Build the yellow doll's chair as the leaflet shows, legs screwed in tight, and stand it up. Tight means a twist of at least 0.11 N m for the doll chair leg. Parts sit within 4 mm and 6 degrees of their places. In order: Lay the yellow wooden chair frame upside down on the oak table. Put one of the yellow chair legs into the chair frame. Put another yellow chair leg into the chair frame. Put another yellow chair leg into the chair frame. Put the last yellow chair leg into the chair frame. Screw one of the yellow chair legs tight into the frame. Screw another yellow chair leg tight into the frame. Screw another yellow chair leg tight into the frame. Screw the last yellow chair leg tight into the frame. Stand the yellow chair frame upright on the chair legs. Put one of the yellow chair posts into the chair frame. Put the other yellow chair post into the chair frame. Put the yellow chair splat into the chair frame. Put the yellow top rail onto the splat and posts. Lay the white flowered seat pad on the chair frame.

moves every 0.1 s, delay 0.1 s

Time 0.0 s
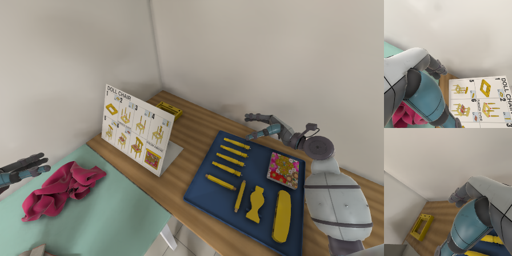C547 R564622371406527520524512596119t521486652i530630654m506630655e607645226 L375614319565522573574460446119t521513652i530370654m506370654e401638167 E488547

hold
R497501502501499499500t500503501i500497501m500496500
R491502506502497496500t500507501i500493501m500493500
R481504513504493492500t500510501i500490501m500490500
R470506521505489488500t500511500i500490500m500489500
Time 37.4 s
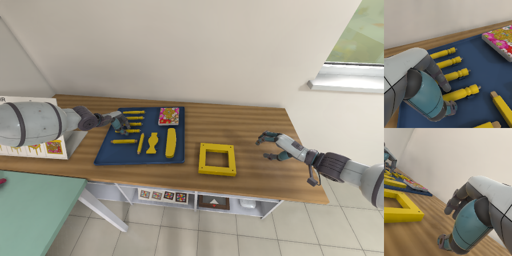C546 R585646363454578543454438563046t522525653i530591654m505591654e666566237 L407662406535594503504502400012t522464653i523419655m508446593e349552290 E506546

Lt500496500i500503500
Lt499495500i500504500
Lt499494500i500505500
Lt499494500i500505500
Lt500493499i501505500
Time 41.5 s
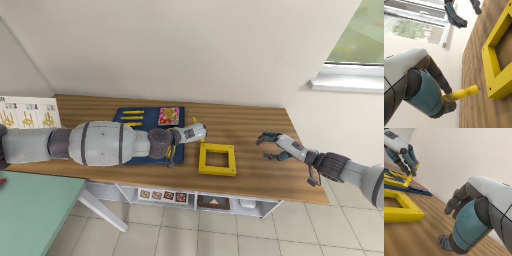C546 R585646362454578543454438563046t522525653i530591654m505591654e667566237 L511638380518561577406534495004t521460654i524427655m509445579e372574308 E506546

L551496486516517510500e535493528
L551495487516517511500
L549496488515516511500
L545499489513514509500
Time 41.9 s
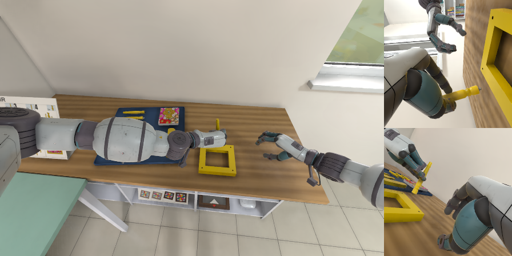C546 R585647363454578543454438563046t522525653i530591654m505591654e666566237 L533635375530544584405517525004t521460653i525427655m509444579e387572320 E506546

L535505491510511507500
L521512494507507505500e521501510
L510514497503504503500
L503514499t502493498i501507498
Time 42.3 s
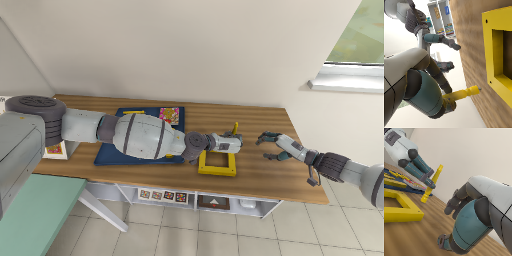C546 R585647363454578543454438563046t522525653i530591654m505591654e666566237 L548636372540534585409501542004t521459653i525427655m509444579e399570327 E506546

L501508500t502495499i500504499m500501501
Lm500501503
Lt501495499m500501504
hold
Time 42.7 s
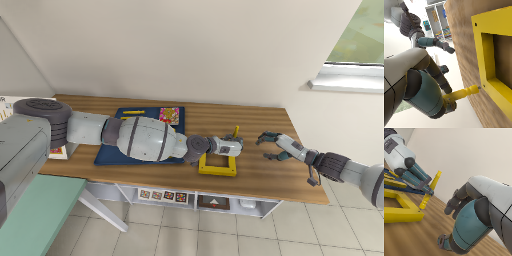C546 R585646362454578543454438563046t522525653i530591654m505591654e667566237 L550640371540534585410500543004t522460654i524426655m509445580e401573327 E506546

hold
L498503499
L497505499501500500500
L498505499
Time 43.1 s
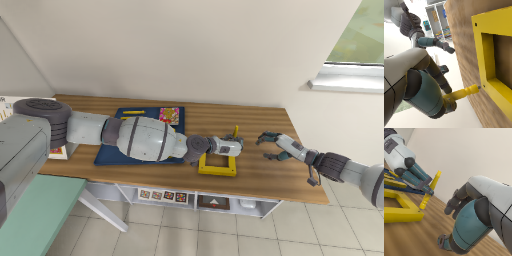C546 R585646362454578543454438563046t522525653i530591654m505591654e666566237 L549641371540535585410500543004t522460654i524426655m509445582e401573327 E506546

hold
L500502500
L500502500
L500502500
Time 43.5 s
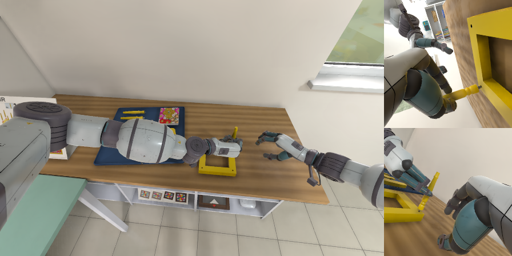C546 R585646363454578543454438563046t522525653i530591654m505591654e667566237 L549642371540534585410500543004t522460654i524426655m509445583e400575326 E506546

L500502500
hold
hold
L500500500
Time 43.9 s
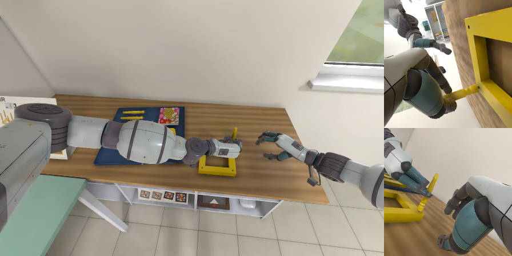C546 R585646362454578543454438563046t522525653i530591654m505591654e667566237 L549643371540534585410500543004t522460654i524426655m509445583e400576326 E506546

hold
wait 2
L500501500500500501500
L501501500t500496499m500500501
Lt500499500i500501500
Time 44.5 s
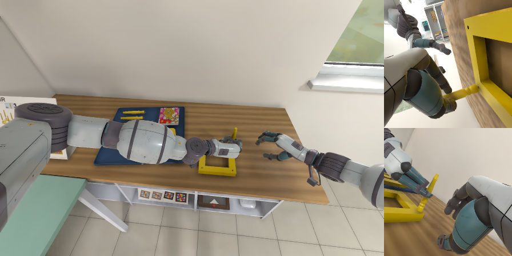C546 R585646362454578543454438563046t522525653i530591654m505591654e667566237 L549643371540534585410499543004t522460654i524426655m509445583e401575326 E506546

Lt500501500i500499500m500500499
Lm500500499
L500500500t500501500i500499500
Lt500501500i500499500
Lt500503500i499497500
Lt500507500i499493500m500500503
Lt500507499i499491499
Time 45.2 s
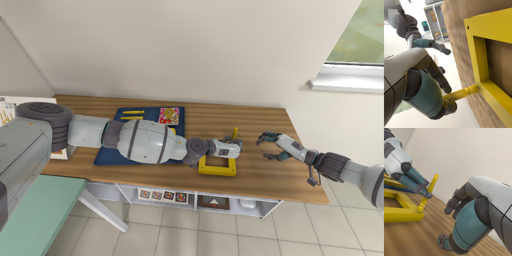C546 R585646362454578543454438563046t522525653i530591654m505591654e666566237 L549643371540534585410499543009t522463654i524423655m509445582e401575326 E506546

Lt499504499
Lm500500503
Li500499500
Lm500500503
Lm500500503
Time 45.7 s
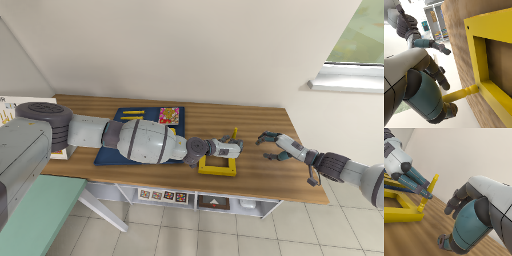C546 R585646362454578543454438563046t522525653i530591654m505591654e666566237 L549643371540534585410499543018t521469653i523415654m509445587e401575326 E506546

hold
Lm500500503
Lm500500503
R499500500 L500500499
R494498498501500497500 L498499496501500500500m500500502
R488495496501501495500 L496498493
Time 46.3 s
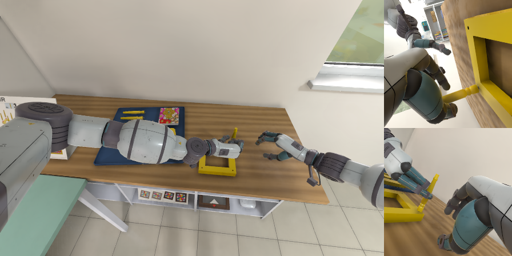C546 R585646362455578543454438563046t522525653i530591654m505591654e666566237 L549643371540534585410499543018t521469653i523415654m509445592e401575326 E506546

R485493494501502494500 L494496491
R485494494502502493500 L494496491
R485495494503502493500 L494496491500500499500
R485495494502502493500 L494497492e494497498
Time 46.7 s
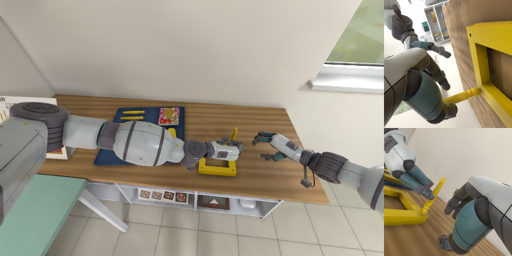C546 R579644361463581546450441563046t522525653i530591654m505591654e667568234 L547642367540533585410499543018t521469653i523415654m509446593e399574326 E506546

R485495493502502494500 L495497491e494496499
R484493493503502493500 L492496493498499498500t500498500i500502500e491500495
R483494492503502492500 L486499494496497496500t500496500i500503500
R482492493504502491500 L481497496496496495500i500504500
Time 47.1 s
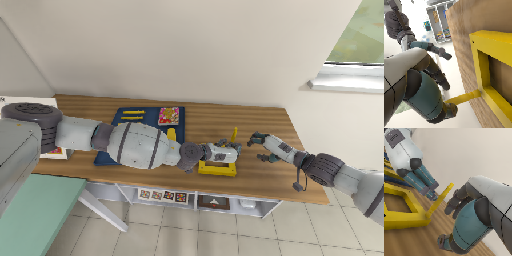C546 R573642358473582550446444563046t522525653i530591654m505591654e665577227 L543641364540534585409502542017t521468653i523416654m509446593e395574324 E506546

R481493492503502491500 L480499496495497494500i500502500m500500499
R482493492503503492500 L476499498493496492500t500500501m499500500
R484493494503503493500 L464500501489493487500t501500500i500501500
R487495495503502494500 L452501504487490483500t500501500i500499500e455528450
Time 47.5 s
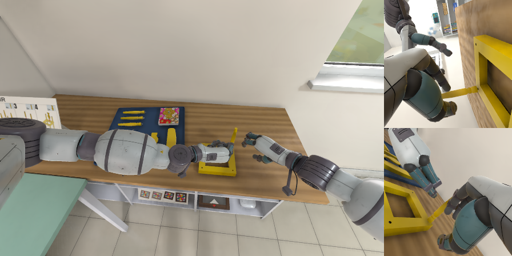C546 R566639355485583554441449562046t522525653i530591654m505591654e661588222 L534640362538538584408515536013t521465653i523419655m508445593e385579316 E506546

R492497497 L445502504486490482500i500500501e455524447
R497499499 L446500505485490481500t499500500e459519447
L446503505484489481500t500499500i500501500e463519445
L446500506485489480500e467514446
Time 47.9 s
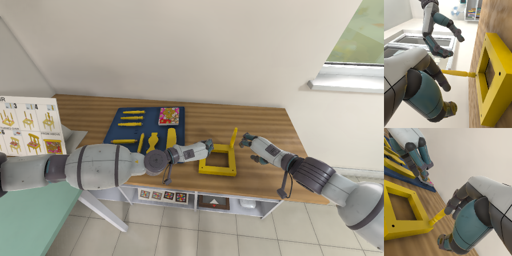C546 R564638354489582556440450562046t522525653i530591654m505591654e659593221 L512641364537548580411544515013t521466653i523418655m508446593e367589295 E506546

L444503505485489480500e470507451
L443503505484489481500
L444502506484489481500
L444502507484488481500
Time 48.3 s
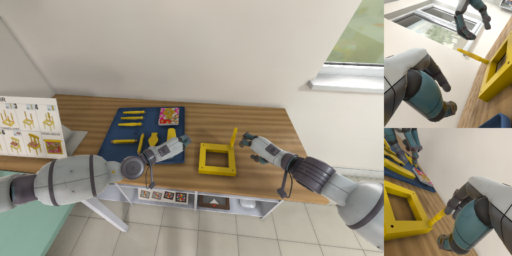C546 R564638354489582556440450562046t522525653i530591654m505591654e659593221 L488642366538556573426567488012t521465653i523419655m508446593e354591276 E506546

L445503509484488481500e480481478
L447502513483489483500
L450502521481489486500
L453503529480489489500
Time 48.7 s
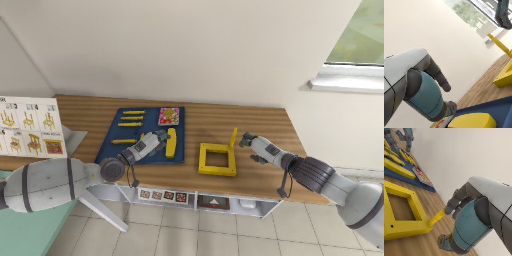C546 R564638354489582556440450562046t522525653i530591654m505591654e659593221 L466643370542563565449576459012t521465653i523419655m508446593e345583266 E506546

L456502535479490491500e493480503
L457502539478490492500e495478509
L457502540477490493500e497479511
L458504537477491493500e499480513
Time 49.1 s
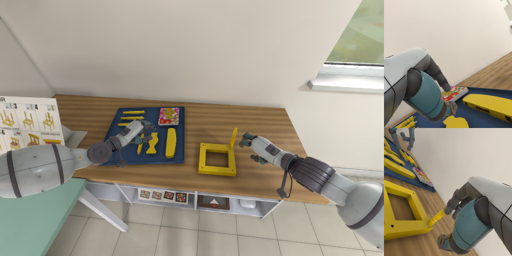C546 R564638354489582556440450562046t522525653i530591654m505591654e659593221 L447644384544575549467564431012t521465653i523419655m508445593e342575266 E506546

L465502531481493494500e500479515
L471502525485494496500e501478517
L475502523487494497500e502475519
L475502522488494497500e504473522
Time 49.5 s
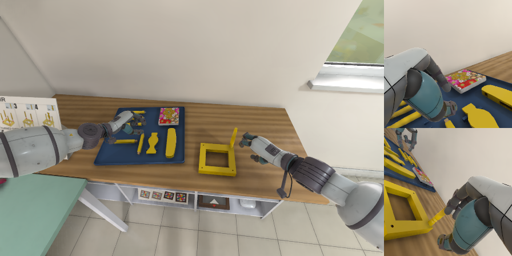C546 R564638354489582556440450562046t522525653i530591654m505591654e659593221 L433646395547582533480546413012t521465653i523419655m508445593e342567271 E506546

L476502522488495496500
L476503521487495496500
L476503521487495497500
L474501524487494497500
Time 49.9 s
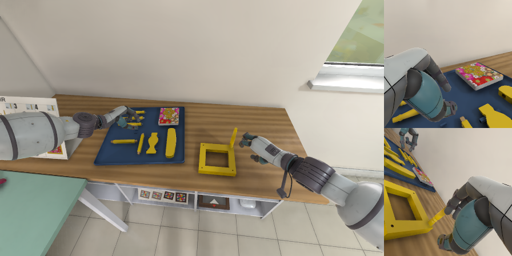C546 R564638354489582556440450562046t522525653i530591654m505591654e659593221 L424647404551584521489530405012t521465653i523419655m508445593e344558280 E506546

L472503526485494496500
L471504527485494496500
L472509526485494496500
L476515522487495497500
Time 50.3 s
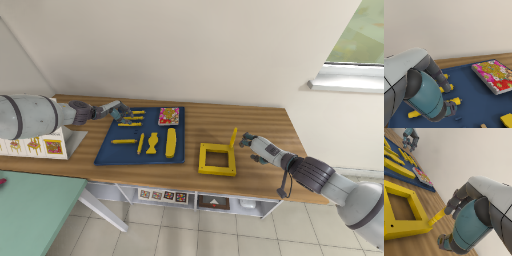C546 R564638354489582556440450562046t522525653i530591654m505591654e658593221 L412648414555583508499510401012t521465653i523419655m508445593e350547292 E506546

L485517514492497498500
L494515505497498500500
L499509500
L500502500
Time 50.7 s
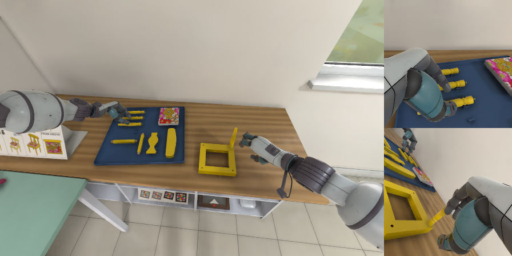C546 R564638354489582556440450562046t522525653i530591654m505591654e659593221 L407655418558582502503500400012t521465653i523419655m508445593e356548299 E506546

hold
L500500500500500500500
hold
hold
